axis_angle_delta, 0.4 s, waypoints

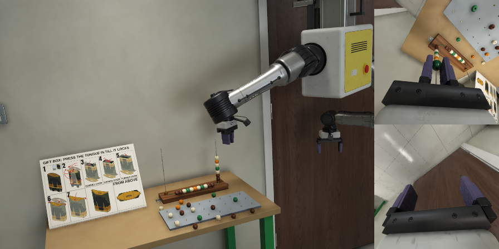R 140 -220 850, 0 0 -100, 78 62 0, 94. L 381 302 1003, 0 0 -100, -10 100 0, 19. Base. Camera -705 1537 1503, 72 -65 -24, -69 -72 -9

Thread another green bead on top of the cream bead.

left position: 5.4 1.4 5.5; rotation: -0.42 0.83 0.37 0.1; gripper: 1.5
base: 0.0 0.0 0.0
